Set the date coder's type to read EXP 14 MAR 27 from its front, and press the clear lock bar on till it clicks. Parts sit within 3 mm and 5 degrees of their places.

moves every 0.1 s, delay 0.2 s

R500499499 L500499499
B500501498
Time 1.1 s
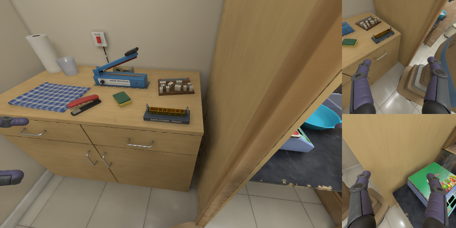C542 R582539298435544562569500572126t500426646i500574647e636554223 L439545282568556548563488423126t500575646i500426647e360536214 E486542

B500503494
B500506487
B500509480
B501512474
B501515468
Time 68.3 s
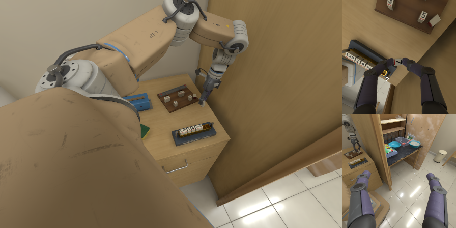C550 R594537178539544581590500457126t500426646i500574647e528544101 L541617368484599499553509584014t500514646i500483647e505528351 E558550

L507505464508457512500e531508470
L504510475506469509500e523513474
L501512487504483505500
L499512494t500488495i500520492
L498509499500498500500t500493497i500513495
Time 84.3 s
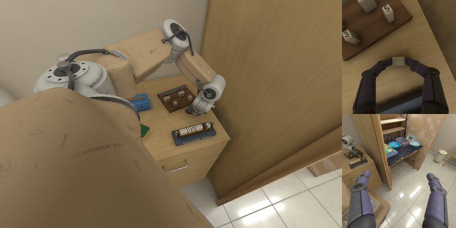C550 R595536178539544581590500457126t500426646i500574647e528544101 L533642372502587550600501496026t500522645i500480646e499543355 E558550

L499503500e496509501
L499504500
L499499500t500493498i500510497e501498500
Lt500492498i500512497
hold
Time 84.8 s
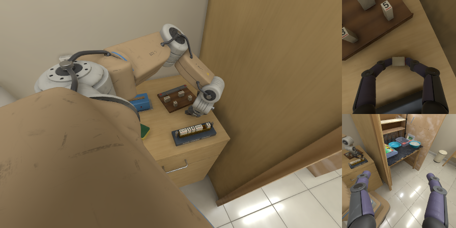C550 R595537178539544581590500457126t500426646i500574647e528545101 L533644372502586550600500496026t500521645i500479646e498546356 E558550

hold
Li500513496
hold
Lt500493498i500511497
Lt500497499i500504499
L499500501t500501500i500499500
Lt500503500i500497500
L499499500t500504500i500496500
L499498500t500504500
L499496500t500499501i500500501
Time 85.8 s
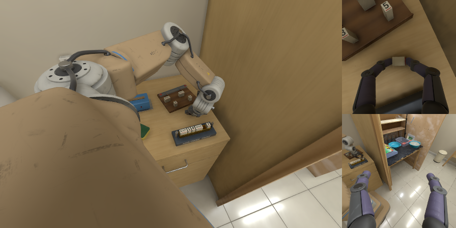C550 R595537178539544581590500457126t500426646i500574647e528544101 L533644372502587550600500496029t500523645i500478646e499545355 E558550

L499491500498497498500t500495499i500508498
L499486500495492495500t500499500i500502500
L498486501488481490500t500500501
L498491502482471484500t500501501
L498494503478465481500
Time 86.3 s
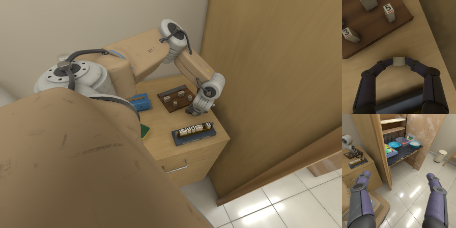C550 R594537178539544581590500457126t500426646i500574647e528544101 L533641372502588547600497501026t500522645i500480646e497542357 E558550

L498494503477464480500
L498494502478464480500
L497495501478464479500
L497495501478465478500
L496495501478466478500
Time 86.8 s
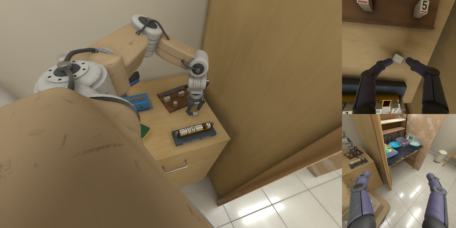C550 R595537178539544581590500457126t500426646i500574647e528545100 L533638372514598517576479561029t500523646i500478646e477542363 E558550

L495496501478467477500
L495497501479469477500
L493494501485478482500
L490492501491487489500
L493496500496494494500
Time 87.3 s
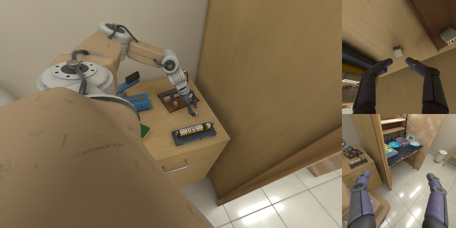C550 R595536178539544581590500457126t500426646i500574647e528544100 L532636372551586498513495599029t500523646i500478646e449546362 E558550

L497503499
L499506499
L499504499500500500500
hold
hold
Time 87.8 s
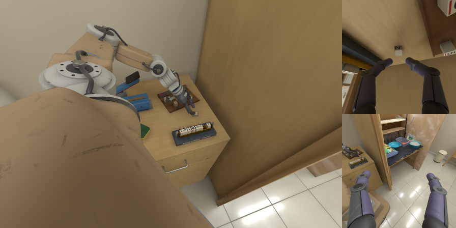C550 R595537178539544581590500457126t500426646i500574647e528544100 L530635373558582498505499600029t500523646i500478646e445546361 E558550

L500499499
hold
hold
hold
hold
hold
L500498499
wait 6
L502503499499498500500
L504507498499497500500
L504509498
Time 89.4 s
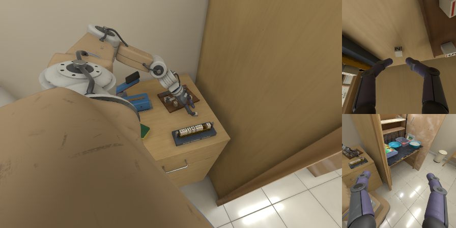C550 R595537178539544581590500457126t500426646i500574647e528544100 L530636372558582498505500600029t500523646i500478646e446547361 E558550

L502509499
L500509499
L499508499
L499507499
L499505499t500494500i500504500
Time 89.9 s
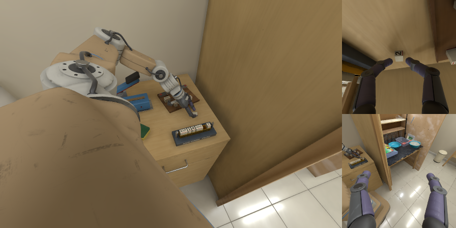C550 R595537178539544581590500457126t500426646i500574647e528544100 L532641372557582498502501600029t500523646i500478646e449549361 E558550

L499503499
Lt500494500i500505500
Lt500494500i500505500
L499500499t500494500i500504500
Lt500498499i500501499
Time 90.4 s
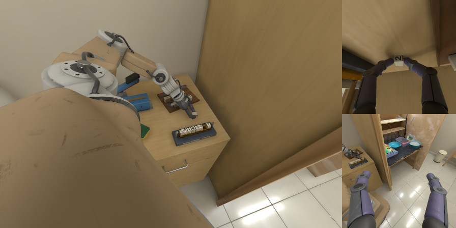C550 R595537178539544581590500457126t500426646i500574647e528544100 L532644372558582498502500600020t500518646i500481646e450551361 E558550

Lt500494497i500510496
Lt500488494i500518492
Lt500484493i500522490
L499498499i500521491
L499488499t500486494
L500478499499497500500t500488495i500518493
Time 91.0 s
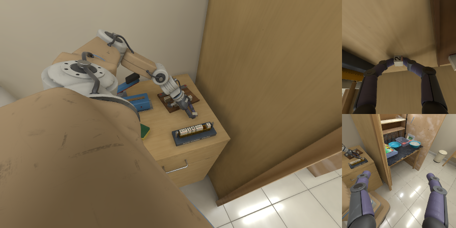C550 R595537178539544581590500457126t500426646i500574647e528544100 L532644372557582498502500600014t500515646i500484646e450551361 E558550

L500472498492486497500t500493497i500511496
L500472496483474494500t500494498i500509497
L500474494476466492500
L501478491472462491500
L501483488470461490500t500492497i500511496
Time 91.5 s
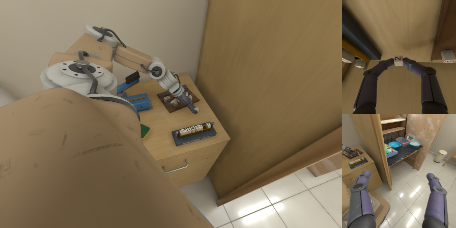C550 R595537178539544581590500457126t500426646i500574647e528544100 L532632371562578501477517596015t500516646i500484646e444547360 E558550

L502485486468461490500t500490496i500513495
L503486484467462489500t500489495i500516494
L503488483466463489500t500487495i500518493
L503490481465465489500t500486494i500520492
L503491480465465489500i500521491
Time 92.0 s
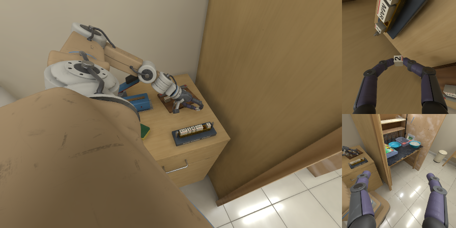C550 R595537178539544581590500457126t500426646i500574647e528544100 L534624364573568507434566536015t500515646i500484646e436545358 E558550

L503493479464465490500t500486494
L504494478464466490500
L504494478463466489500
L504495479462466489500e508506503
L504496481463467489500
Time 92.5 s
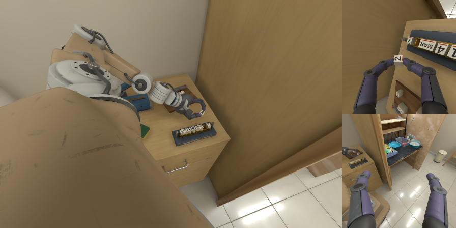C550 R595537178539544581590500457126t500426646i500574647e528544101 L536620354578561514454572448014t500515645i500484646e435546357 E558550

L504496483463467489500
L503499483463467490500
L503501485466470490500
L502506489474477493500
L501509494486487496500
